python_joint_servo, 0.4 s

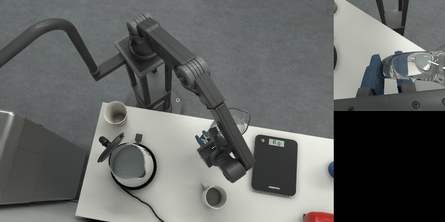R joints 1 59 61 3 112 -1, 435 -47 145, -79 6 -62, 2 100 6, 20. Camera 511 -259 1140, -22 16 -96, 58 81 0
arm.servo_j([0.015, 1.021, 1.063, 0.050, 1.963, -0.024])
arm.gripper.move(0.020)

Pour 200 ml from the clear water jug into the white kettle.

arm.servo_j([0.021, 1.031, 1.046, 0.062, 1.980, -0.057])
arm.gripper.move(0.000)
